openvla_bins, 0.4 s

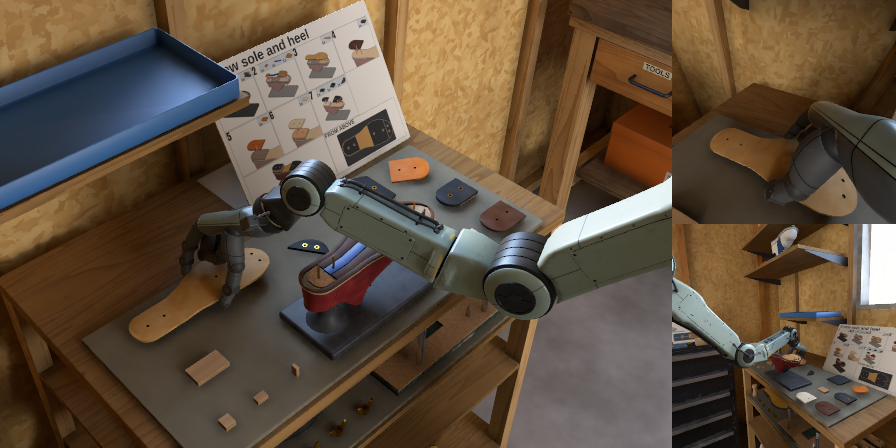R -215 95 1358, -32 89 33, -73 -45 51, 54, tips 20 7 149, 19 107 150, 8 52 79, -13 50 71. Camera 1808, 1 -75 -66

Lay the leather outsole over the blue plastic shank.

154 99 104 128 128 128 87 128 128 128 128 128 128 128 129 126 128 128 127
